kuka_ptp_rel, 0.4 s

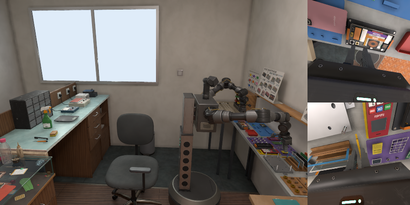R joints 110 38 -120 81 -66 11 133, 639 -370 919, 20 1 -98, -1 100 0, 13. L joints 121 36 -124 107 -69 20 -23, 516 291 947, -1 0 -100, 0 -100 0, 22. Torso joints 663. Base. Camera -318 -1877 1754, -7 96 -29, 100 7 0

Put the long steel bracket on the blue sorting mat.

R: PTP_REL {A1 3.78, A2 -0.31, A3 -2.97, A4 0.76, A5 -0.03, A6 6.53, A7 -15.07}
L: PTP_REL {A1 -5.17, A2 -2.44, A3 -0.93, A4 -6.01, A5 2.41, A6 -2.14, A7 -2.75}
SET_torso({t1 0.9})
